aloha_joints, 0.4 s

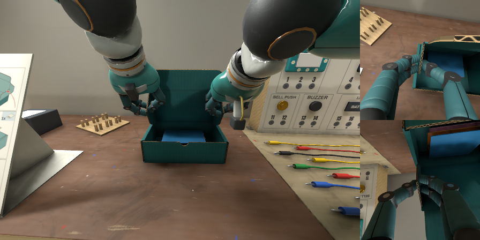R joints 73 47 -68 119 27 -89 1, 536 -107 976, 78 -4 -63, 7 100 3, 0, tips 0 -10 145, 12 3 144, -12 5 146. L joints 122 42 -122 114 -129 54 31, 538 87 978, 69 1 -73, 4 -100 2, 0, tips 0 8 145, 12 -5 146, -12 -7 146. Torso joints 486. Base. Head 0 22. Camera 200 0 1081, 93 0 -37, 0 -100 0
[2.129, 0.727, -2.125, 1.983, -2.245, 0.942, 0.533, 0.00, 0.000, 0.008, 0.145, 0.012, -0.005, 0.146, -0.012, -0.007, 0.146, 1.279, 0.829, -1.195, 2.078, 0.467, -1.545, 0.012, 0.00, 0.000, -0.010, 0.145, 0.012, 0.003, 0.144, -0.012, 0.005, 0.146, 0.486, 0.000, 0.000, 0.000, 0.001, 0.383]

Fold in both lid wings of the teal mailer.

[2.010, 0.658, -2.157, 2.100, -2.660, 1.226, 0.820, 0.00, 0.000, -0.017, 0.129, 0.012, 0.016, 0.135, -0.012, 0.016, 0.133, 1.181, 0.809, -1.349, 2.142, 0.054, -1.570, 0.116, 0.00, 0.000, 0.017, 0.128, 0.012, -0.012, 0.136, -0.012, -0.016, 0.135, 0.486, 0.000, 0.000, 0.000, 0.001, 0.384]
